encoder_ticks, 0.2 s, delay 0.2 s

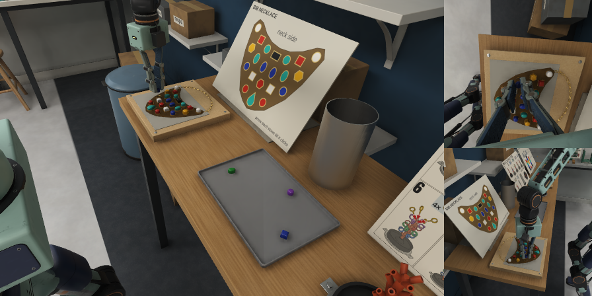R joints -36 52 12 79 -13 50 -54, 459 407 70, 0 -1 -100, 96 27 0, 13. Torso joints 401. Base. Camera 163 -380 489, 44 64 -63, 83 -56 2
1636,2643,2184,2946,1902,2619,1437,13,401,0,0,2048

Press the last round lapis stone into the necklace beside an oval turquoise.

1639,2648,2187,2944,1902,2615,1431,0,401,0,0,2048
